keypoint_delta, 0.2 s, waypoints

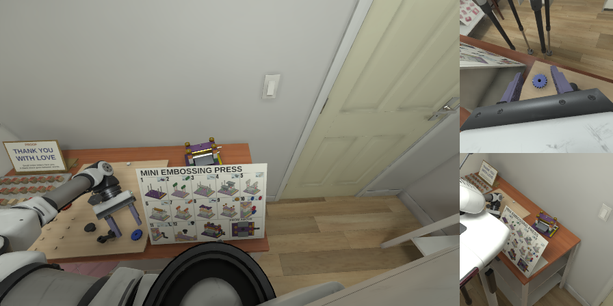R -357 581 194, 47 62 -63, -80 1 -59, 56. Base. Head -15 46. Camera 654, 0 72 70, 100 0 0

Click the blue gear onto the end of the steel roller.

R502503498500499498500498498 B500500500 E501500
